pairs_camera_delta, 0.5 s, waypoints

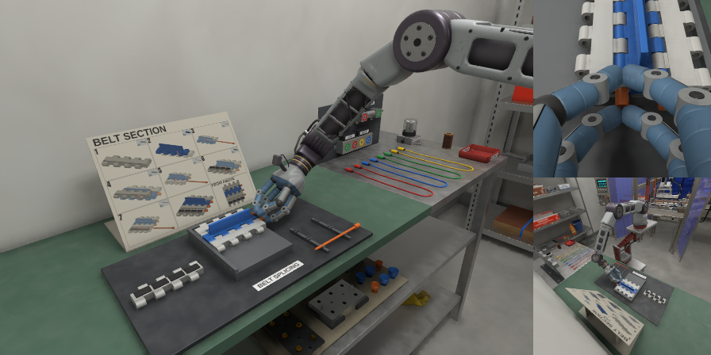R -8 95 878, -60 77 -23, -63 -28 72, 0, tips 18 -5 147, 18 7 147, -18 6 146, -18 -7 147. Base. Camera 490, -3 -92 -39

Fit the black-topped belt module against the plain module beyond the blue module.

position x=+5 y=-32 z=-11 rotation rx=+0.0 ry=+2.2 rz=+1.1 grip=+7 thumb thumb_x=+0 thumb_y=-14 thumb_z=+3 index index_x=+0 index_y=+12 index_z=+3 middle middle_x=+0 middle_y=+12 middle_z=+3 ring ring_x=+0 ring_y=-12 ring_z=+3 | base forward=+0 left=+0 turn_left=+0.0
